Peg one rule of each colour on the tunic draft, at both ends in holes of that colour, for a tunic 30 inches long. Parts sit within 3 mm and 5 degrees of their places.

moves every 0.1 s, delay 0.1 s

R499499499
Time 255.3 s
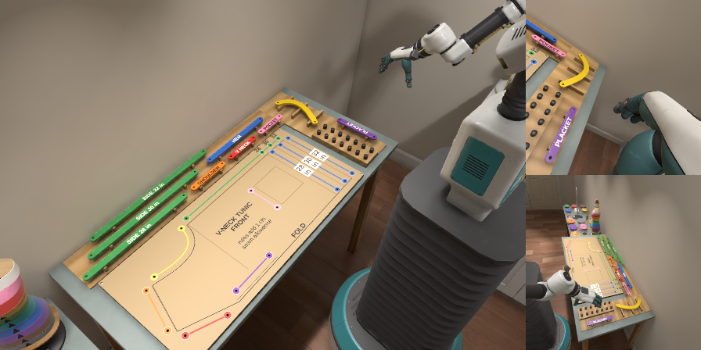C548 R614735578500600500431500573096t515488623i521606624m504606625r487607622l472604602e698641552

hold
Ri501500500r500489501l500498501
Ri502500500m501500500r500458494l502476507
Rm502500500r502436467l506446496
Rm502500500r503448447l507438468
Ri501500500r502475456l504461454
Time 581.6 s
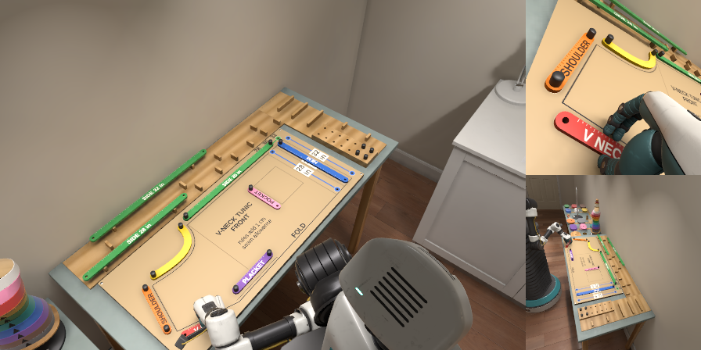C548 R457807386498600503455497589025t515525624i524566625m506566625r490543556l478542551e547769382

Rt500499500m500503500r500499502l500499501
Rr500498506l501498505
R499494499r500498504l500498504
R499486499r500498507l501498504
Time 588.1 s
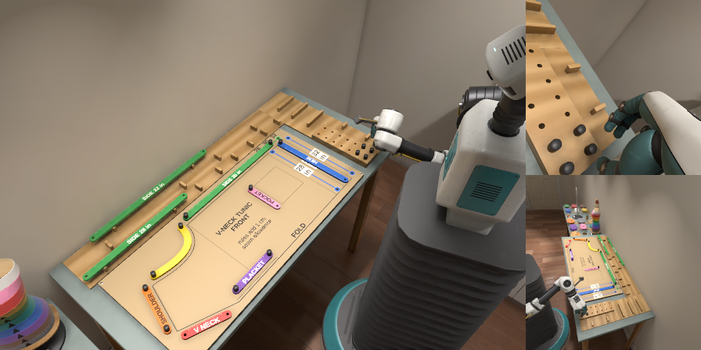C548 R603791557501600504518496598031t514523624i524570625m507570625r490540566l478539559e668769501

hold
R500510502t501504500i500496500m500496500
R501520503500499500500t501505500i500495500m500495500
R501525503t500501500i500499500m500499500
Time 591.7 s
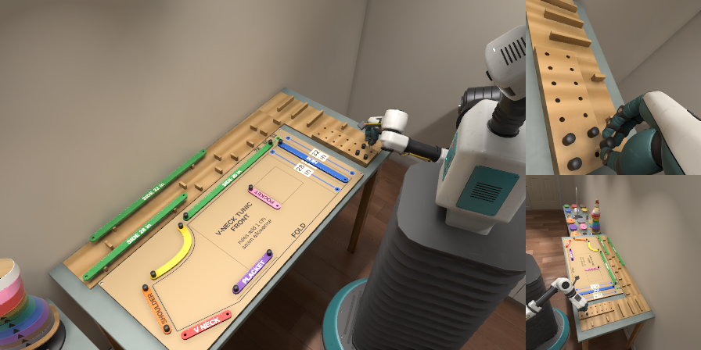C548 R598791555500600503487497599008t515536624i524559625m506558625r490542556l478542551e675766504

R490499494500479500500
R490499494500479500500
R489499494500478500500
R490499493500478500500
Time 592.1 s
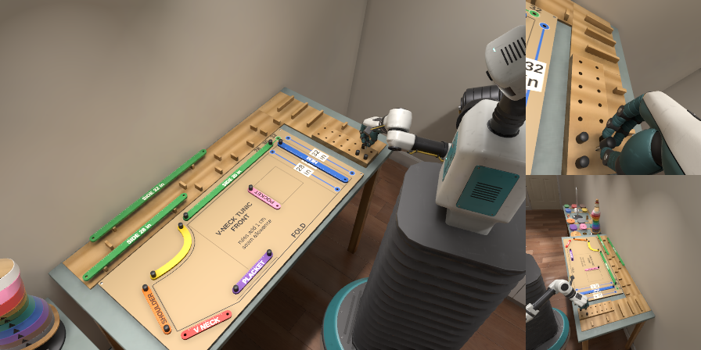C548 R595791553499600503459497591008t515536624i524559625m506558625r490543556l478542550e681762509

R490499493500479501500
R490499494500479501500
R489499494500479500500
R489499494500479500500
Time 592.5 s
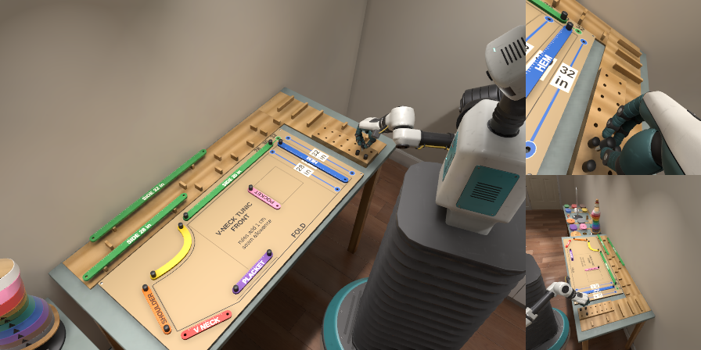C548 R591791551498600503434496575008t515536624i524559625m506558625r490543556l478542550e688754518

R489499493499479500500t500509497
R489499494499479500500
R489499494500479500500
R489499494500479500500
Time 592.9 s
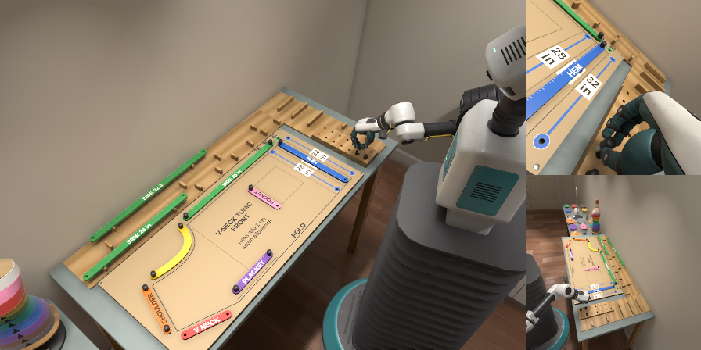C548 R588791549497600502415497552008t515536624i524559625m506558625r490543556l478542550e690744531

R489499493500479500500
R489499494500479500500
R489499494500479501500
R489499494500479500500
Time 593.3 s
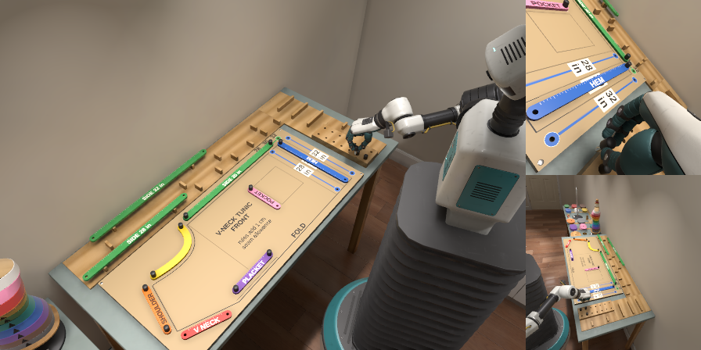C548 R584791547497600501403497526008t514535624i523559625m506558625r490543556l478542550e689734541

R489500494500479500500
R489499494500479500500
R489499494500479500500
R489499494500479500500
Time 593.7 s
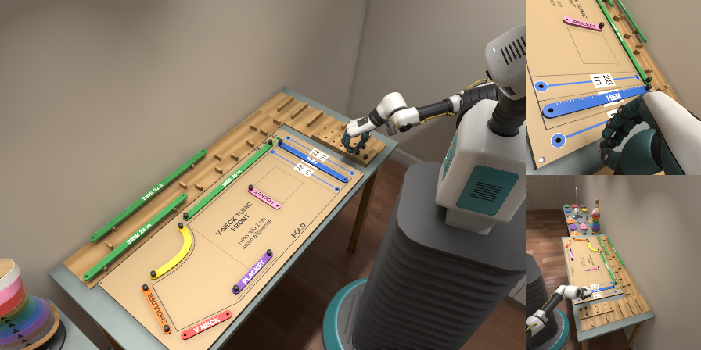C548 R580791545497600500400497497008t514535624i523559625m506558625r490543556l478542550e685730547

R489499494500479500500
R494499494500479500500
R500499496500479500500
R507499498500479500500
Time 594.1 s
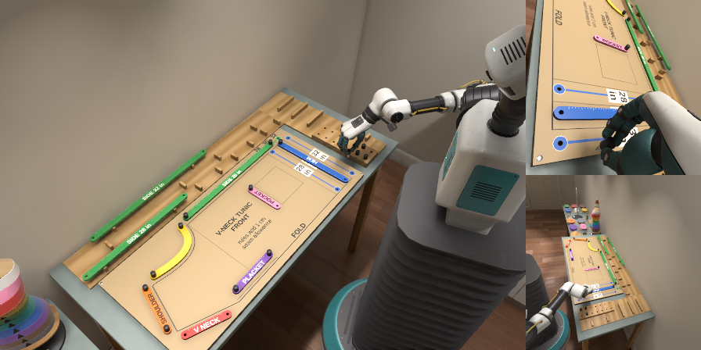C548 R577791543497600499404497472008t514535624i523559625m506558625r490543556l478542550e680733548

R510499499499479500500
R511499499499479500500
R510499499500479500500
R510498499500478500500
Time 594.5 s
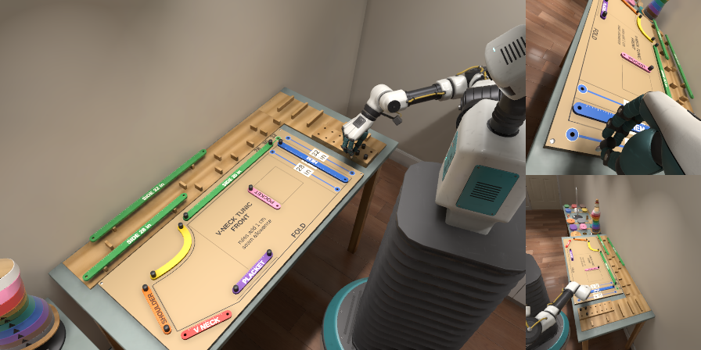C548 R581791543497600498418496443008t514535624i523559625m506558625r490543556l478542550e677723555

R511499498500478500500
R511498499500478500500
R511499499500479499500
R511499499500479499500
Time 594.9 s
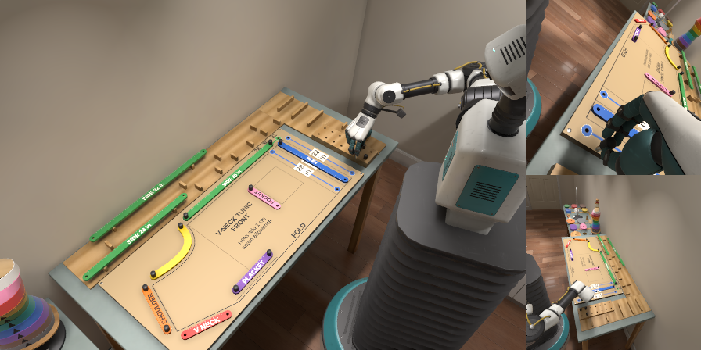C548 R585791542497600497439496421008t514535624i523559625m506558625r490543556l478542550e675721557

R511499499500479500500
R511499499500479500500
R510499499500481500500
R508499499500484499500
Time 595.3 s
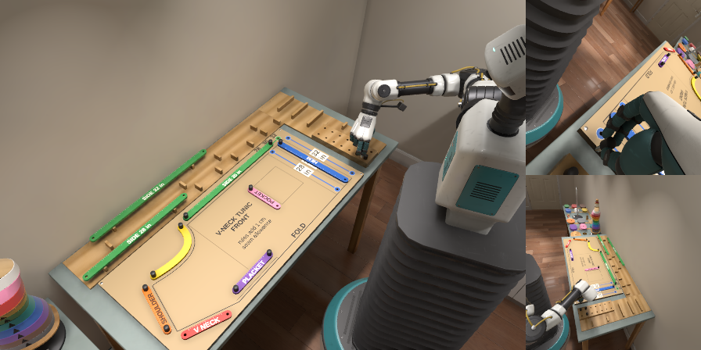C548 R590791543498600497464496407008t514535624i523559625m506558625r490543556l478542550e672727555

R506498499500487499500
R504499499500492499500
hold
R500499499
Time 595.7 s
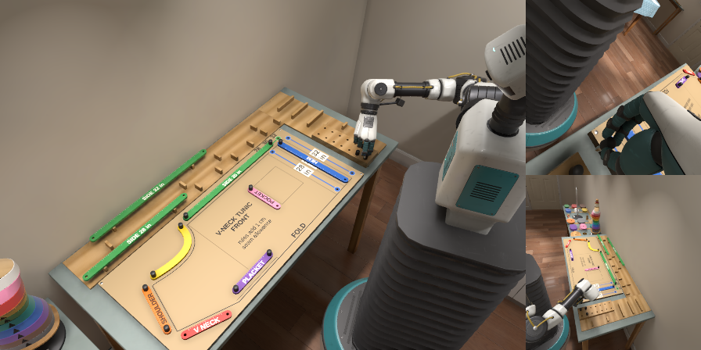C548 R592791542499600496482496402008t514535624i523559625m506558625r490543556l478542550e670732553

hold
hold
B501502502
B504506507
B509514514
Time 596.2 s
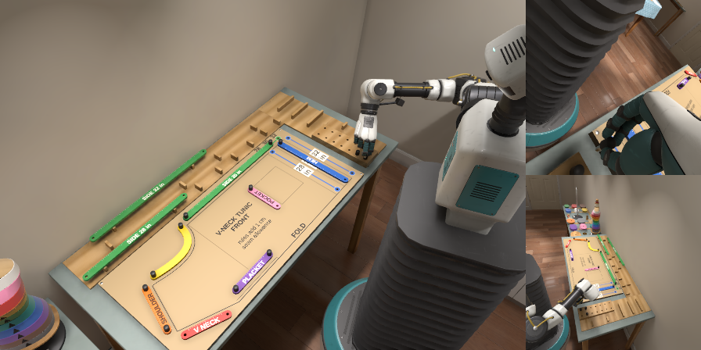C548 R592791542500600496482496402008t514535624i523559625m506558625r490543556l478542550e670732553

B514522521
B519529528
B523536535
B526542541
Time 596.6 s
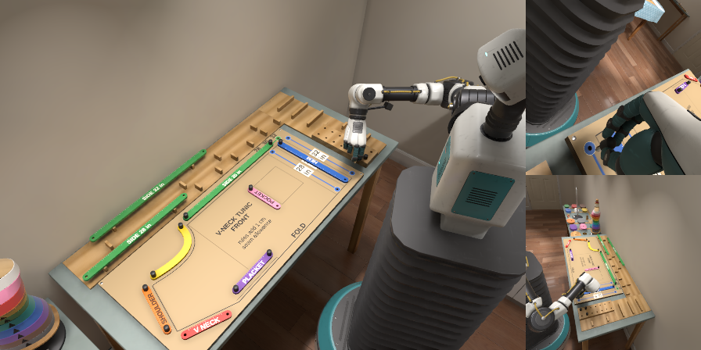C548 R579791534500600496488496401008t514535624i523559625m506558625r490543556l478542550e655733549

B528548546
B531552551
B533556555
B535559558
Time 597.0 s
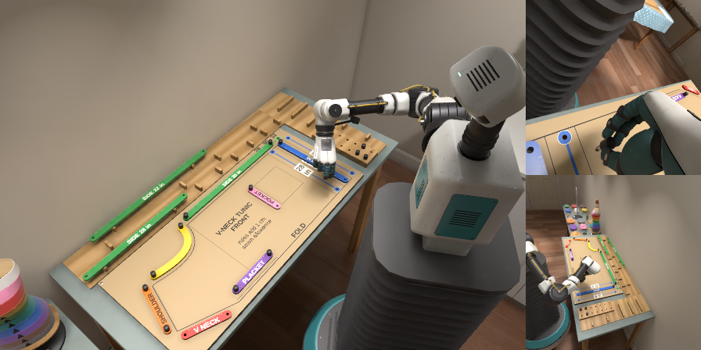C548 R549791511500600496501496400008t514535624i523559625m506558625r490543556l478542550e623732537

B536561559
B537562560
B537563561
B536562560
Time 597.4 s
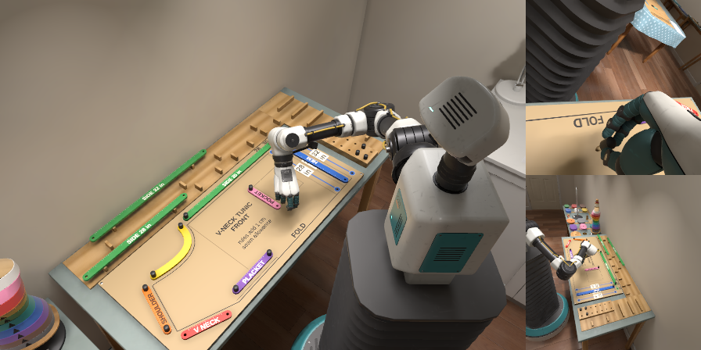C548 R516791477501600496518496402008t514535624i523559625m506558625r490543556l478542550e585732514

R501498499500500501500 B535559558
B533555554
B531552551
B529548547
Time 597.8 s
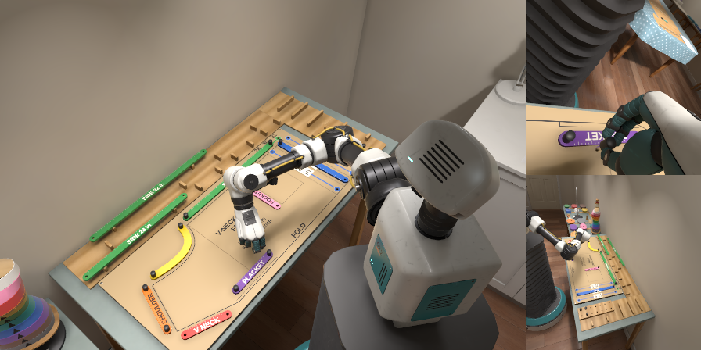C548 R489791436501600497535496406008t514535624i523559625m506558625r490543556l478542550e551731486

B525542541
B522536535
B518530529
B514522522
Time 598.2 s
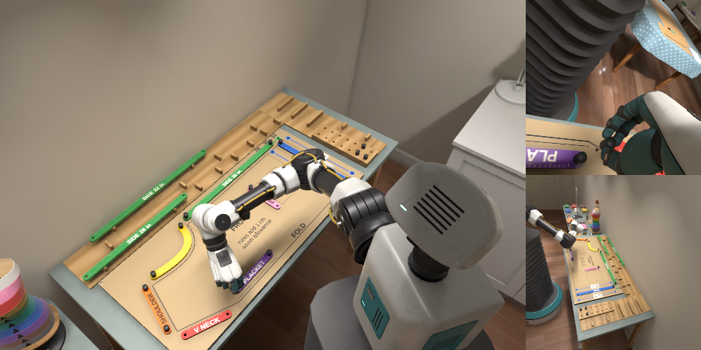C548 R475791405502600497547496412008t514535624i523559625m506558625r490543556l478542550e530731462

Rt501508498i499494498m500495498 B509514515
B505506507
hold
hold
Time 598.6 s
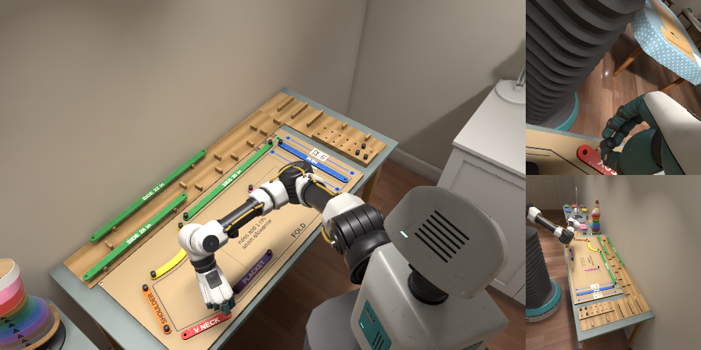C548 R470791392502600497551496414008t514535624i524558625m506557625r490543556l478542550e522731452

hold
hold
hold
hold
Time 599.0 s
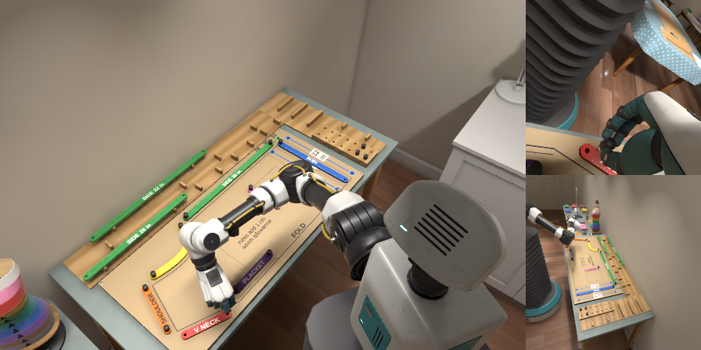C548 R471791394502600497551496414008t514535624i524558625m506557625r490543556l478542550e522731452

hold
hold
R501503500
R503507500
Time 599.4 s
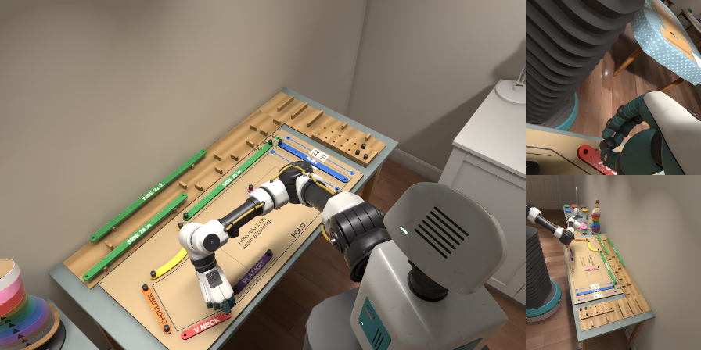C548 R470791393502600497551496414008t514535624i524558625m506557625r490543556l478542550e522731452

R503509499
R503507499
hold
R501500500
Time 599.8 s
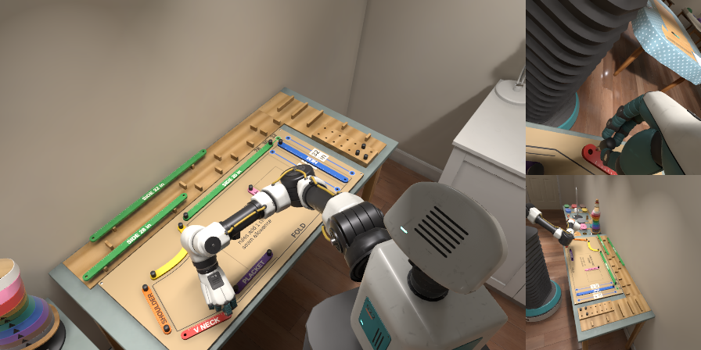C548 R471794393502600497551496414008t514535624i524558625m506557625r490543556l478542550e524734451

hold
R500499499
hold
hold
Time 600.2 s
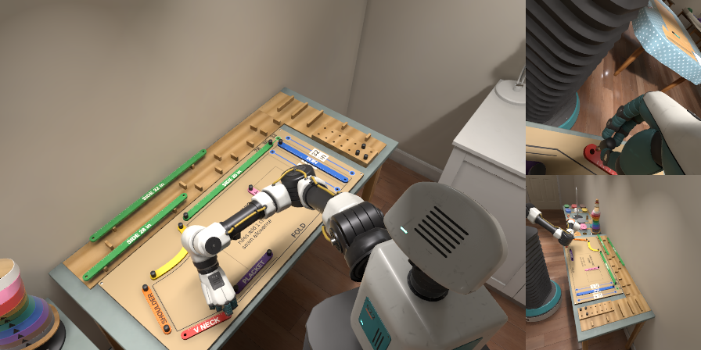C548 R472794394502600497551496414008t514535624i524558625m506557625r490543556l478542550e524734451

R500500499
R500502499
R500504498
R499504498501499500500
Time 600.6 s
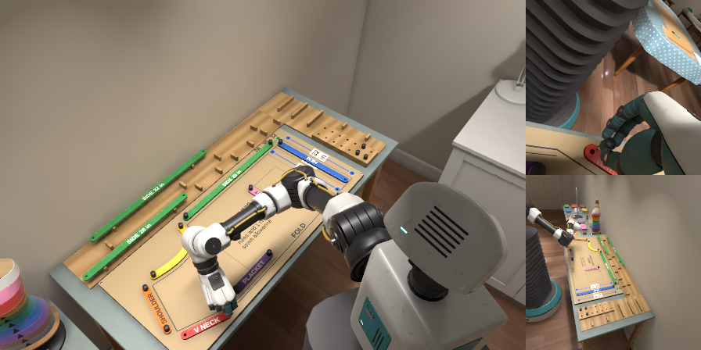C548 R472795393502600497551496414008t514535624i524558625m506557625r490543556l478542550e524735451

R499504498t501510497m500496498
R500505498
R500505498
R500504498
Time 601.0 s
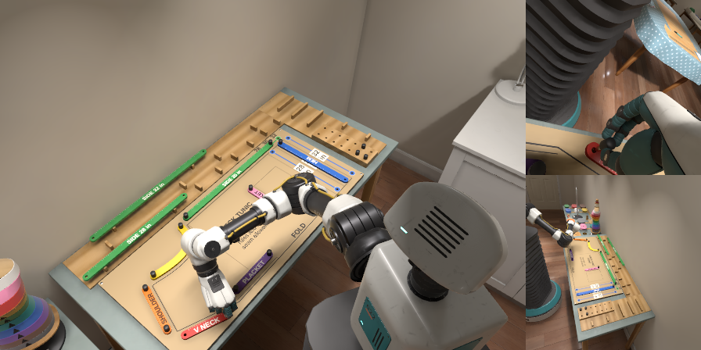C548 R471797393502600497551497414008t514535624i524558625m506557625r490543556l478542550e525739448

R500504499
R500505499
R500505499
R500504499
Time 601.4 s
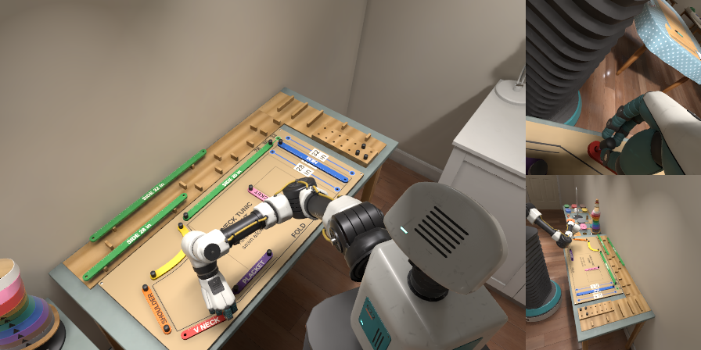C548 R471800393502600497551497414008t514535624i524558625m506557625r490543556l478542550e526742446

R500498499
hold
hold
hold
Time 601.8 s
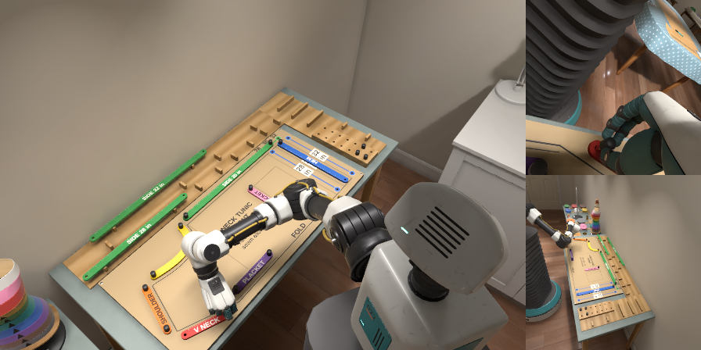C548 R471800393502600497551497414008t514535624i524558625m506557625r490543556l478542550e526742446

hold
hold
R501502500t502512496i499494498
R501504500t503516495i498492498m500494497
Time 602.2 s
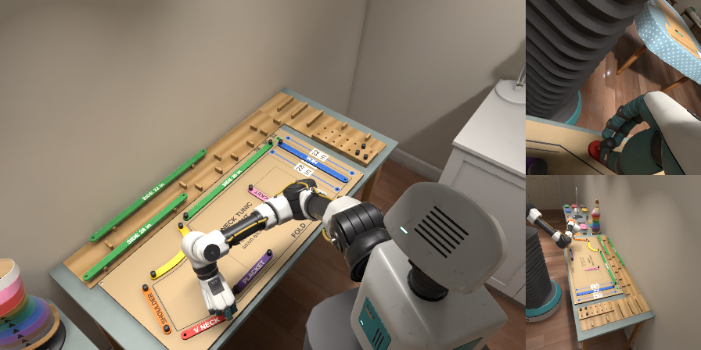C548 R471800393502600497551497414008t514535624i524558625m506557625r490543556l478542550e526742446

R501506501t503517494i498492497m500493497
R501508501500500499500i498491497
R501510501
R500510500
